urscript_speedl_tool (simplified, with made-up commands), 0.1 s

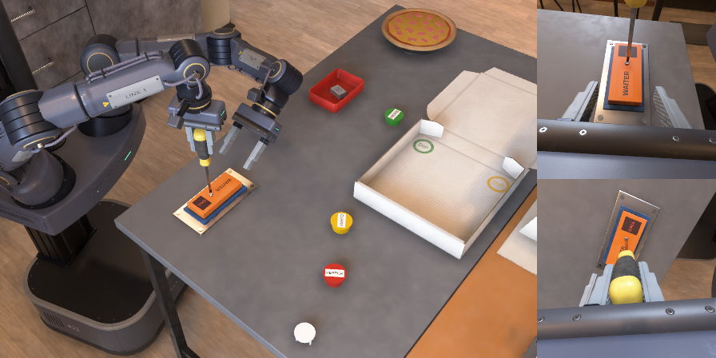R -180 890 921, -1 100 -1, -96 0 26, 29. L -118 997 990, -54 57 -62, -75 0 66, 69. Camera 1085, -3 74 68, 100 4 0

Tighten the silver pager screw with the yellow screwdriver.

right: speedl(in_tool([-0.005, -0.001, 0.001, 0.02, 0.01, -2.08]), a=5)
right: rq_move(255)
left: speedl(in_tool([0.000, 0.000, 0.000, 0.00, 0.00, 0.00]), a=5)
left: rq_move(94)
